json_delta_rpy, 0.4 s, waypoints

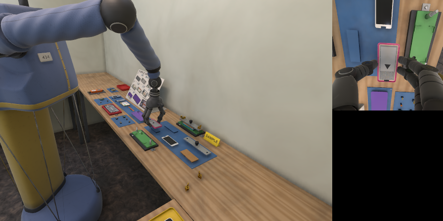R 677 141 876, 0 0 -100, -70 -71 0, 49, tips 0 -36 176, 15 35 178, -15 35 178. Base. Camera 906 -870 1422, -14 90 -41, 98 17 5

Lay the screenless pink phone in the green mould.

{"arm": {"position": {"x": -29.4, "y": -86.7, "z": 8.5}, "rotation": {"roll": 0.0, "pitch": 0.2, "yaw": 0.0}, "grip": 0.23, "thumb": {"thumb_x": 0.0, "thumb_y": 11.2, "thumb_z": -2.6}, "index": {"index_x": 0.0, "index_y": -9.8, "index_z": -2.0}, "middle": {"middle_x": 0.0, "middle_y": -9.7, "middle_z": -2.0}}}
